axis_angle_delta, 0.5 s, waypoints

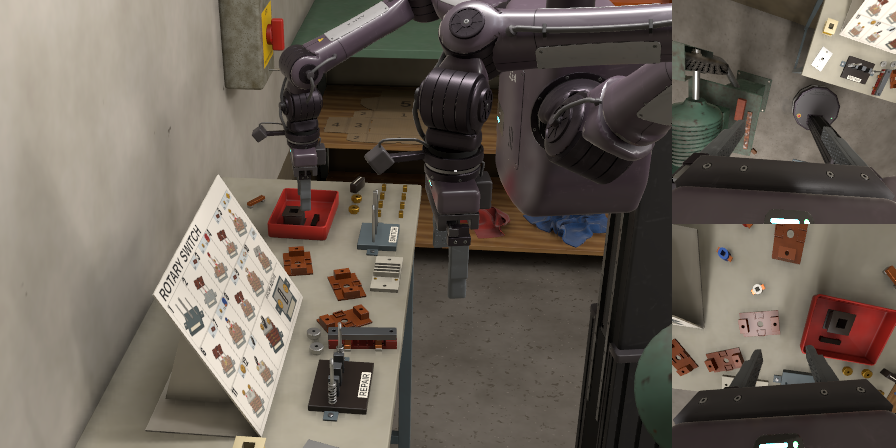R 449 -439 129, 1 0 -100, 6 -100 0, 62. L 285 385 446, 0 0 -100, 0 -100 0, 110. Base. Camera 468 1434 1068, -4 -88 -47, -100 5 -2

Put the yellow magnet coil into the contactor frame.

right position: 0.4 13.0 4.0; rotation: 0.00 0.03 1.00 18.0
left position: 0.0 -0.1 0.0; rotation: -0.36 -0.93 0.04 0.1
base: 0.0 -0.1 0.0
